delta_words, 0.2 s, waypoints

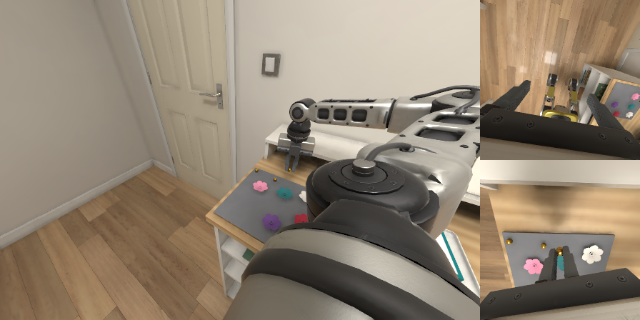R 183 365 473, 0 100 0, 95 0 -32, 13. L -349 53 20, 0 100 0, 56 0 83, 110. Base. Head -56 35. Camera 448, 0 57 82, 100 0 0

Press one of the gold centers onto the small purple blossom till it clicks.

R down 1 tipaway 0 close 13 L right 0 B466500500 E500500
